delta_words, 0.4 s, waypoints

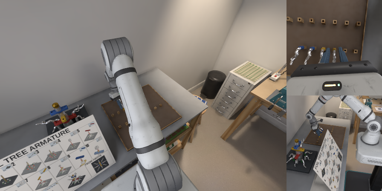R -135 718 596, 24 93 -28, -74 -1 -67, 28. Base. Camera 781, 0 72 69, 100 0 0

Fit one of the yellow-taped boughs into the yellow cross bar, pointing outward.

R down 21 tipaway 0 B500500500
